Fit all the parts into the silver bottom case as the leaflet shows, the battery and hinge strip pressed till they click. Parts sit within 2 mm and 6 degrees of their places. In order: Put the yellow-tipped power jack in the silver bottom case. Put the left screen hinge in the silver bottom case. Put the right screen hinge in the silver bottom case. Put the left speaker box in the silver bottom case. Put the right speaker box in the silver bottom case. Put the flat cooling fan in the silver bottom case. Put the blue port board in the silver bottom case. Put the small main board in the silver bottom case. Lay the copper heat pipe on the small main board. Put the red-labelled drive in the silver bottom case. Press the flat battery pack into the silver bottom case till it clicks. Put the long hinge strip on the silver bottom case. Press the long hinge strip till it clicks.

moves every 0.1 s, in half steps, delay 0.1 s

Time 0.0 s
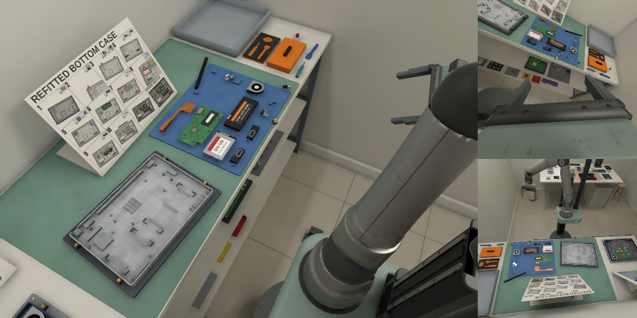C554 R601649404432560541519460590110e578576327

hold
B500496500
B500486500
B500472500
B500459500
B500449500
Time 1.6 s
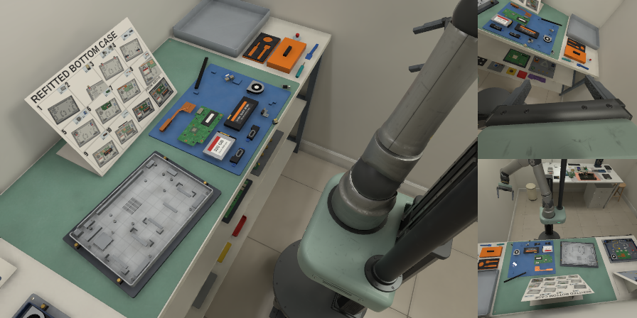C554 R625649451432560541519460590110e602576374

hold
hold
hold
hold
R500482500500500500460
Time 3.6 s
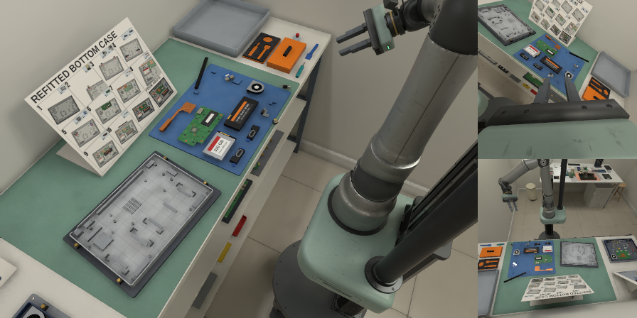C554 R567649448419558508483464592029e589573367

R428576494498486500500
R432580495498486500500
R436582496498486500500
R439586498498488502500e519516568
R444588495500490502500
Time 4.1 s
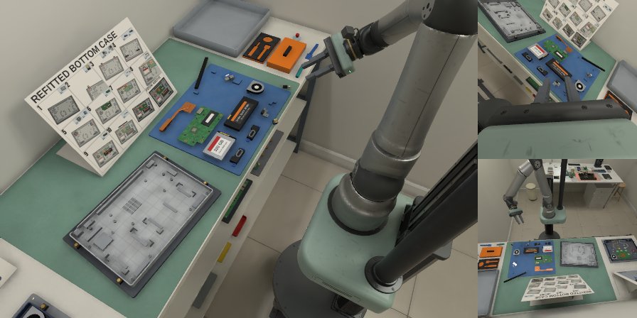C554 R547674447418557495470465589029e592576383

R452590496500492500500
R456594497500492500500
R462596498500492500500
R470598499500494500500
R478598500500496500500
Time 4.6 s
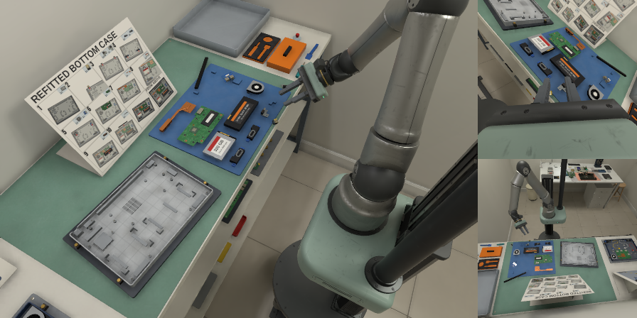C554 R536698446418556489464466587029e596587408

R488580500e515550569
R496558499500500498500e515538547
R500534498
R500518500
R500508500
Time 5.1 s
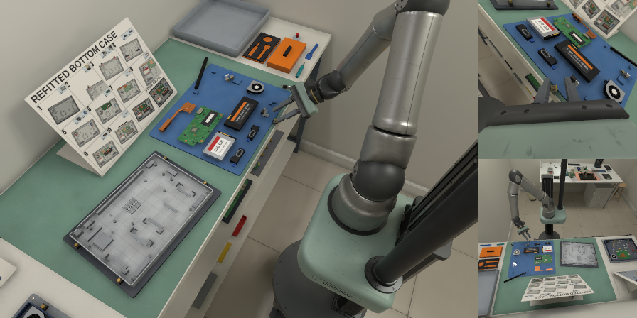C554 R535713446419557488463466586029e599597420

R500504500
hold
R500500500
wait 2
R500510498500498500500
R498520498498498502500
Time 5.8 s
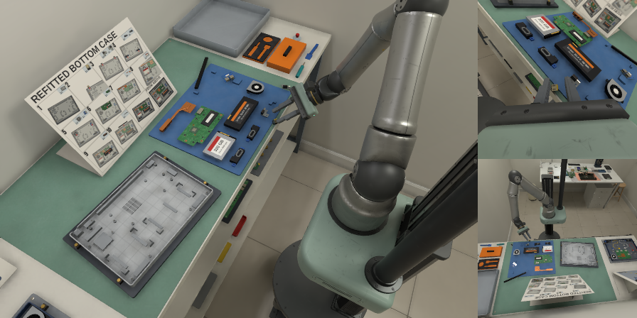C554 R535713446419557488463466586029e599598421

R498520500
R500516500
R500512498
R500508500
R500504500
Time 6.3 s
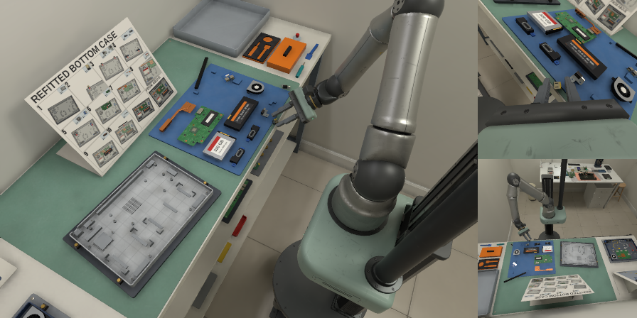C554 R534718445418556487463466586029e600601425

hold
hold
R500500500500500500471
hold
hold
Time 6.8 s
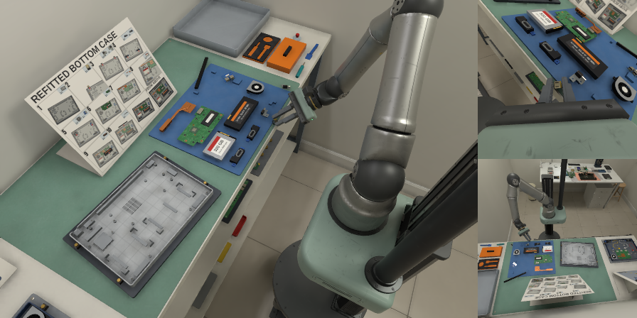C554 R534718446418556487463466586014e600601425

hold
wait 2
R496484497
R487468494500498498500
R460462481501496496500
R432464467499494496500
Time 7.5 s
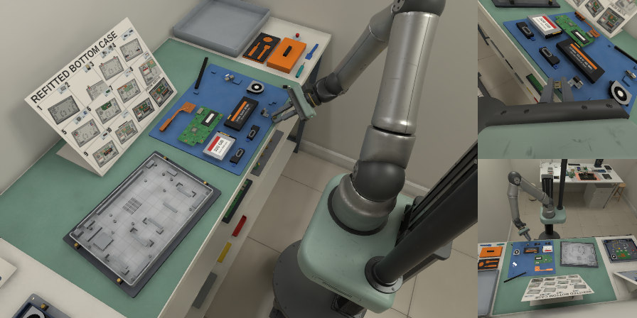C554 R530713444419557486461467586014e596596420

R418468458497492495500
R412472455497492495500
R410478453497492495500
R409482451497494495500
R409484451497494493500
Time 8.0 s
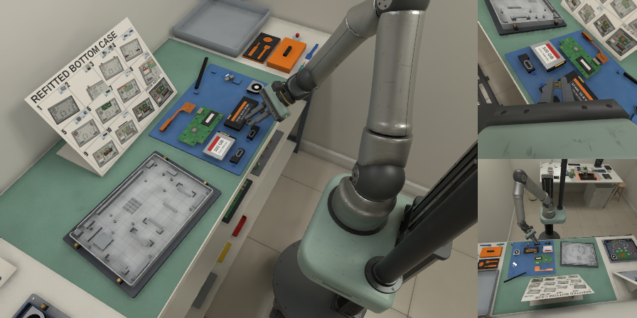C554 R506706431424561478453472584014e582591414

R411484449499492494500
R411486447499492494500e457498489
R411488447497492493500
R412490445497492493500
R412490445499492494500
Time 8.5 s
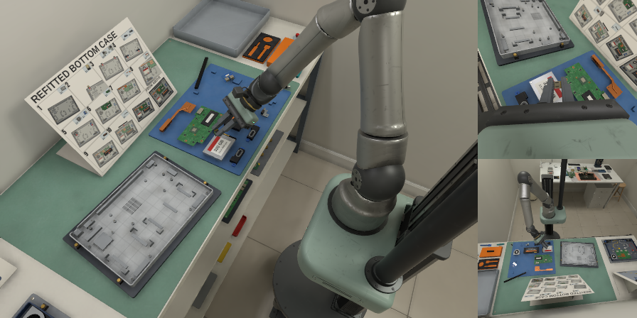C554 R480702416430565470445477580014e569590411

R414490443499492494500
R414492442497492493500
R415494440497492493500
R417494440499492494500
R417494440499492494500
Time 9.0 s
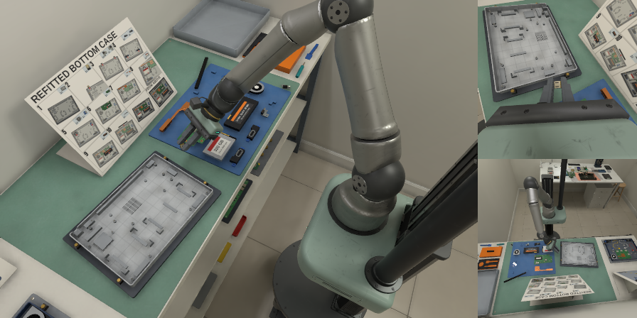C554 R456700400437569464437483576014e552593406

R417496438499490494500
R417498436499490494500
R419496434499492494500
R422498431499492494500
R422500431499492492500
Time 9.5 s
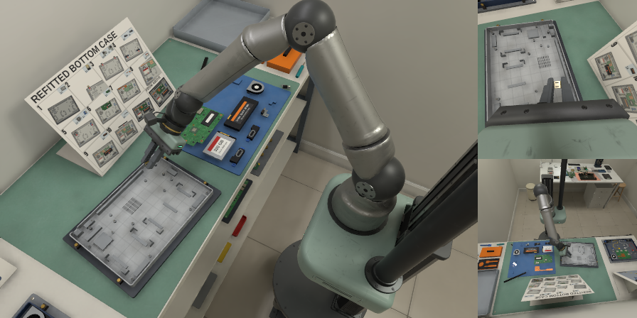C554 R433699382445572457430488570014e534598397

R422502431499492492500
R424502429499492494500
R427504427499492494500
R427508427501490494500
R427510425501490494500
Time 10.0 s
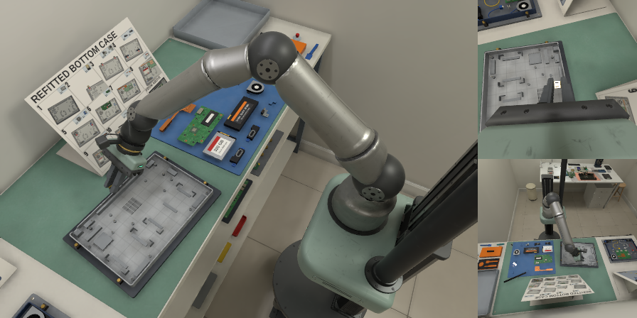C554 R412701362455576453423494563014e515609383

R429514424499492492500
R433520424499492492500
R439526429501492494500
R456532446500494498500
R473534467500496498500
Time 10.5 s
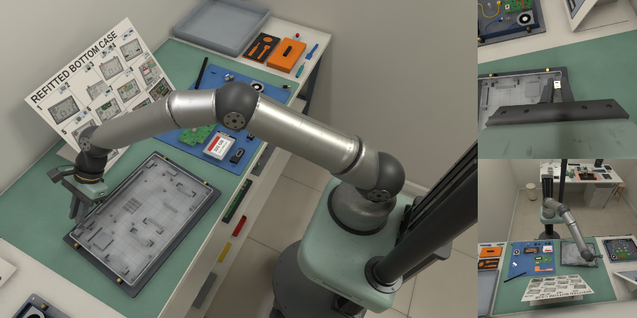C554 R395707343464579450418499557014e500627370

R488526486
R497514495
R500506500
hold
hold
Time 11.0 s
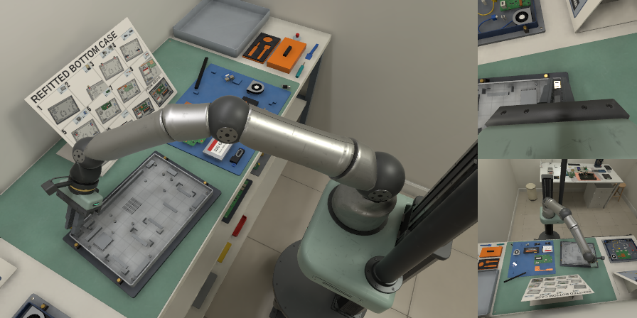C554 R393711341465579449417500557014e498632369

hold
hold
R500504500
R500508500498502500500
R500510500
R500510500
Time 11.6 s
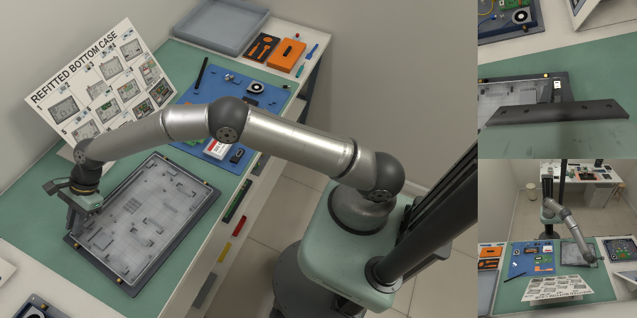C554 R394712341465579449418500557014e498632369

R500508500
R500508500
R500508500
R500506500
hold
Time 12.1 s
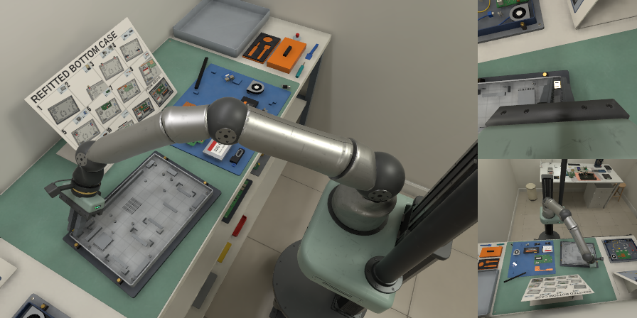C554 R394714341465578449418500557014e498633369

hold
hold
R500502500500500498510
R500500500500500498506
R500500500500500500500
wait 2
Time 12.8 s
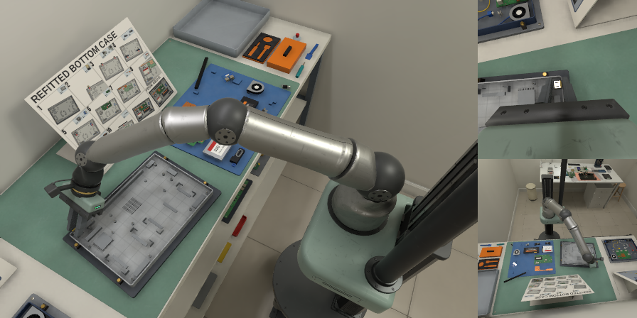C554 R394715341465579449418501557020e498633369

hold
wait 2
R502482502
R509464508
R534458530498498502500
R557462550
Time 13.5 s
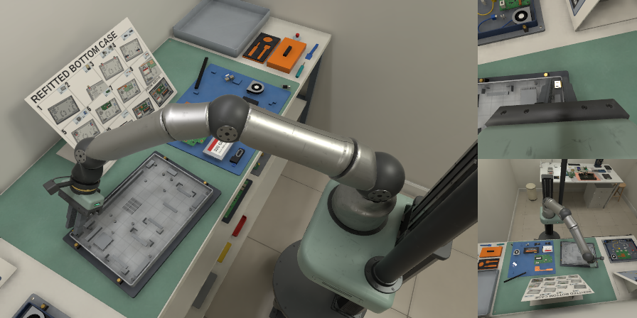C554 R397708344465578448418501557020e501627372

R572468566498498502500
R578476567495498503500
R580482572495498503500
R582486572496496501500
R582488570496496501500
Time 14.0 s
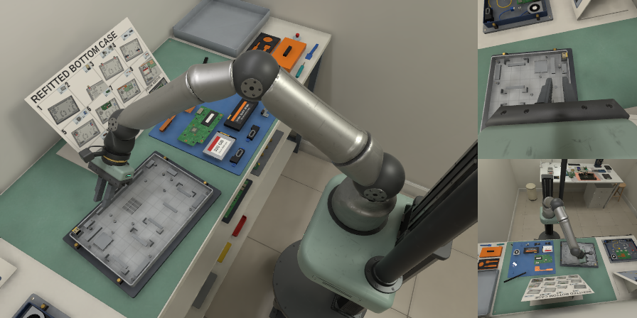C554 R416702361463576446417500556020e516609386

R582490572494496501500
R584492572496496501500
R582494572496498501500
R582494570496498501500
R582494572496496501500
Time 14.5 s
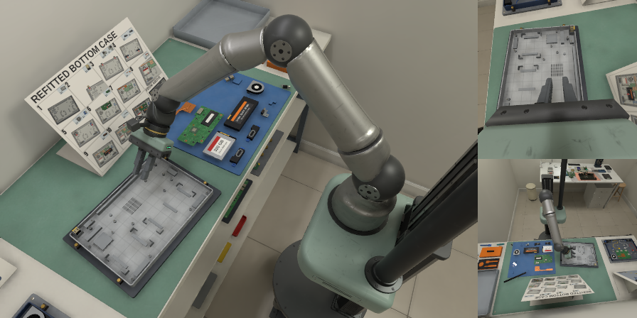C554 R441699382463572442416500554020e531601398

R582494572495496503500e552486541
R581498574493498503500
R581498574496498501500
R580498570496496501500
R580500570496496501500
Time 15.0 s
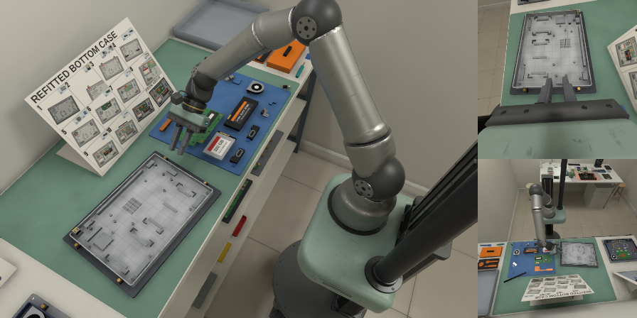C554 R462698400462569438414500552020e545597407

R581502574496498501500
R582502572496498501500
R580502570496496501500
R582504572496496501500
R582504572493498503500
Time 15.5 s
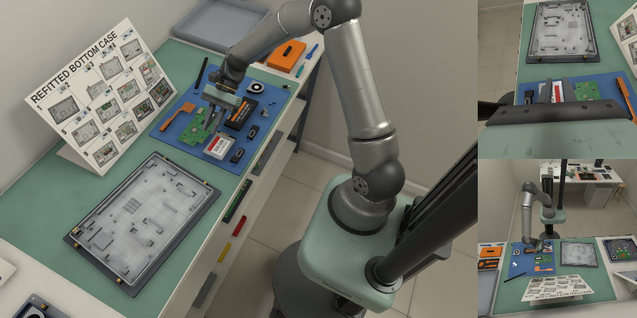C554 R485699420463565434413500549020e555598415

R580506572493498503500
R580508572496496501500
R580512570496496501500
R580514570496498501500
R580518570496498501500
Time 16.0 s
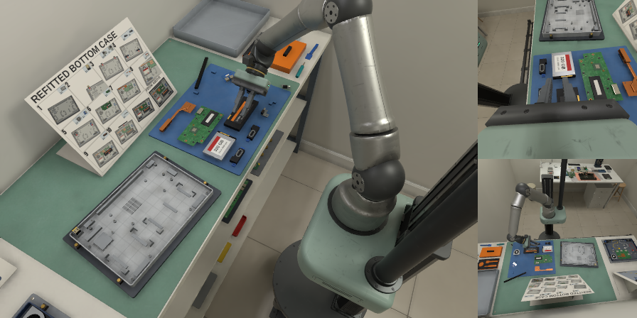C554 R508701440463561430412500547020e564604425

R575522565495498503500
R558530552e528540541
R541534535498498500500
R520526515
R505516505500500500500
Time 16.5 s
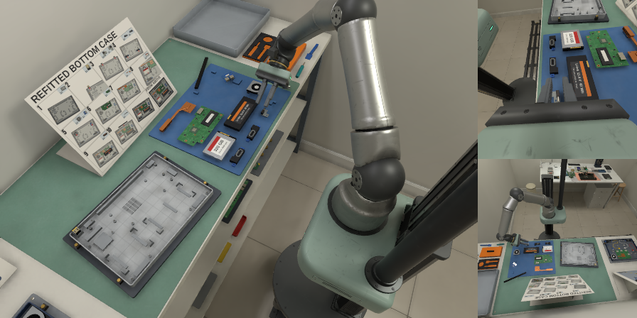C554 R524708454463558428411501546020e570613434

R500508500
R500506500
hold
hold
hold
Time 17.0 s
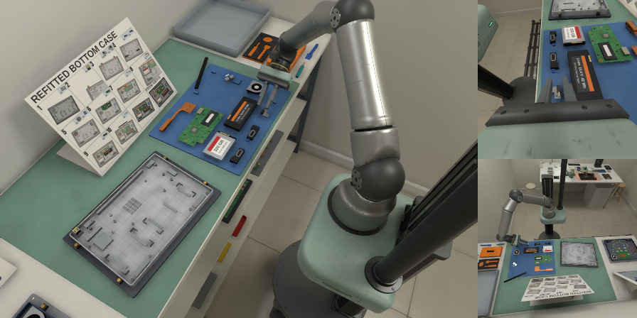C554 R524710454463558428411500546020e570614435

R498510500
R498520500
R500522500
R500518500
R500512500
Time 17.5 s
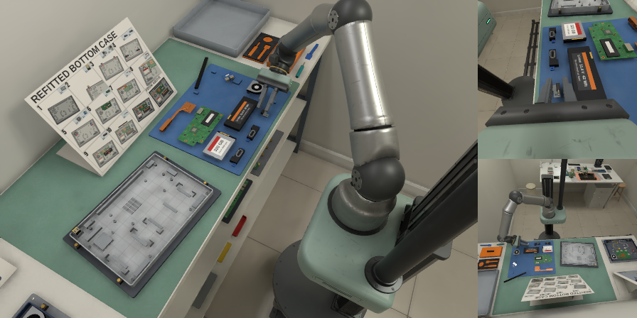C554 R524714454463558428411500546020e569616437

R500508500
hold
hold
R500500500500500502480
hold
hold
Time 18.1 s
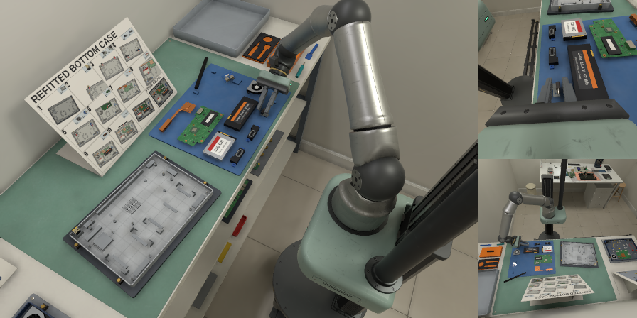C554 R524715454462558428411500546007e569617437

hold
hold
hold
R495484495
R486470488
R464464470
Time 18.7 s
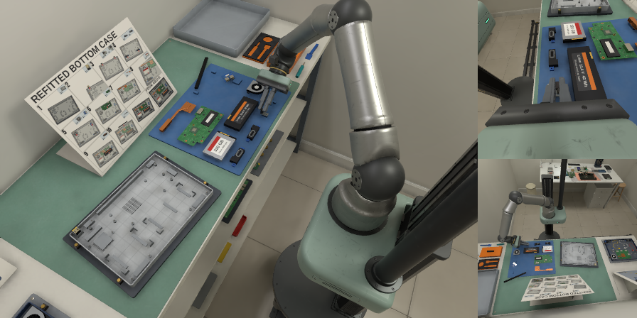C554 R522712453462558428411500546006e569615435

R443464452
R431470440500502500500
R425476437
R423480435500502500500
R422482433500502500500
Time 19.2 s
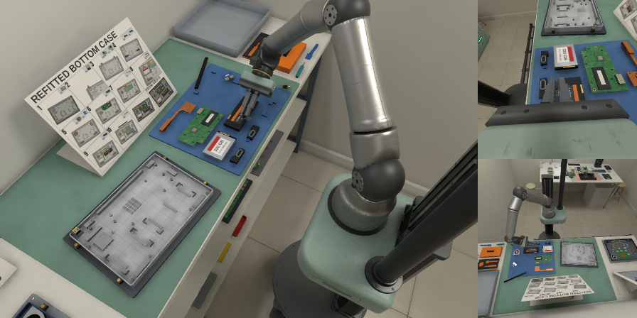C554 R503704437461558428412500547006e562606426

R422484433500504500500
R422486433
R422488433
R422490433500502500500
R422492433500504502500
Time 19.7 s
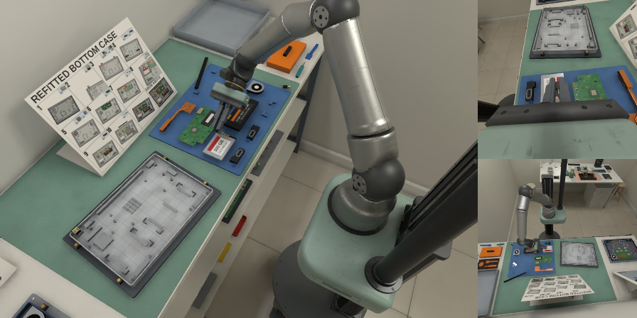C554 R481701418460558429413500549006e553602418

R422492433
R422494433500502500500
R420496432500502500500e467504480
R422496433502504500500e466506482
R422496433
